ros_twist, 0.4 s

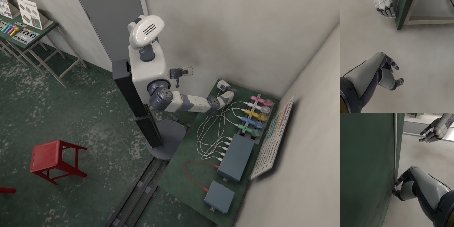R 599 129 11, 55 64 -53, -74 67 5, 0, tips 14 35 124, 16 57 126, 6 43 71, -10 40 64, -21 40 58. L 330 290 76, 17 75 -64, -97 23 0, 16, tips 16 -25 124, 15 -68 125, 7 -44 74, -10 -40 66, -22 -40 59. Base. Camera 92 -748 1214, 0 51 -86, 97 -20 -11

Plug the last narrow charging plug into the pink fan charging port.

right_twist: {linear: {x: 0.001, y: -0.002, z: 0.037}, angular: {x: 0.00, y: 0.00, z: -0.01}}
right_gripper: {position: 0.001}
right_thumb: {thumb_x: -0.002, thumb_y: -0.011, thumb_z: 0.005}
right_index: {index_x: -0.002, index_y: 0.008, index_z: 0.006}
right_middle: {middle_x: 0.000, middle_y: 0.001, middle_z: -0.011}
right_ring: {ring_x: 0.000, ring_y: 0.000, ring_z: -0.010}
right_little: {little_x: -0.001, little_y: 0.000, little_z: -0.007}
left_twist: {linear: {x: 0.000, y: 0.000, z: 0.000}, angular: {x: 0.00, y: 0.00, z: 0.00}}
left_gripper: {position: 0.015}
left_thumb: {thumb_x: 0.000, thumb_y: 0.000, thumb_z: 0.000}
left_index: {index_x: 0.000, index_y: 0.000, index_z: 0.000}
left_middle: {middle_x: 0.000, middle_y: 0.000, middle_z: 0.000}
left_ring: {ring_x: 0.000, ring_y: 0.000, ring_z: 0.000}
left_little: {little_x: 0.000, little_y: 0.000, little_z: 0.000}
cmd_vel: {linear: {x: 0.000, y: 0.000}, angular: {z: 0.000}}
